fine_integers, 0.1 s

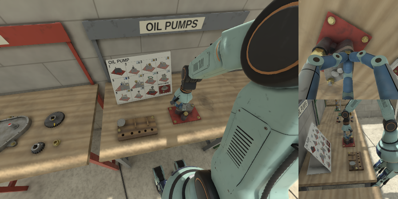R 358 -83 83, 0 0 -100, 100 -9 0, 4, tips 0 -10 143, 9 5 144, -10 5 144. Base. Camera 46 191 633, 59 -16 -79, -25 -97 0
35843,-8317,8318,23113,21179,-1,445,0,-980,14319,857,544,14368,-965,468,14402,0,0,0

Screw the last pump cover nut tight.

35754,-8299,8127,19129,24930,-57,2483,0,-2180,14719,1857,1044,14668,-1865,1068,14702,-1,2,0
